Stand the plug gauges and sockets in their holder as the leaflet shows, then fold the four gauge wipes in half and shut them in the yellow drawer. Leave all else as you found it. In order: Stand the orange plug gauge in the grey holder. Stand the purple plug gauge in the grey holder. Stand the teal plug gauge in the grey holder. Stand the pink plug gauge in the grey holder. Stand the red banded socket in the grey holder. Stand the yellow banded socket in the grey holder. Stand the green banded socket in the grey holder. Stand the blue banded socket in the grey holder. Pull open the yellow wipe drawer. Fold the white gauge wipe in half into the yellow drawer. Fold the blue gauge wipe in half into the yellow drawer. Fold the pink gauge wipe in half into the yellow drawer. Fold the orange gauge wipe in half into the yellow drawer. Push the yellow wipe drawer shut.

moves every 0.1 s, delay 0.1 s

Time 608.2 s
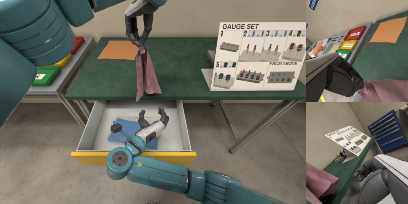C549 R499602326491525596600500509050t515514625i521579625m504580625e545604261 L490548357500600500587500450000t516454622i519443625m504451622e458513296 E500549

hold
hold
hold
hold
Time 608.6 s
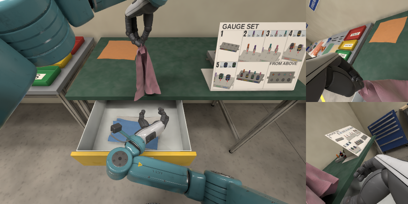C549 R499602326491525596600500509050t515514625i521579625m504580625e545604261 L490548357500600500587500450000t516454622i519443625m504451622e458513296 E500549

hold
hold
hold
hold
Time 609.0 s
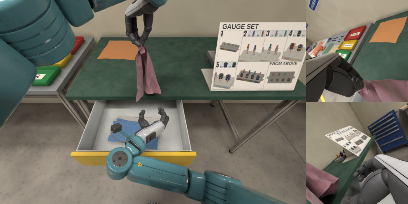C549 R499602326491525596600500509050t515514625i521579625m504580625e545604261 L490548357500600500587500450000t516454622i519443625m504451622e458513296 E500549

hold
hold
hold
hold
hold
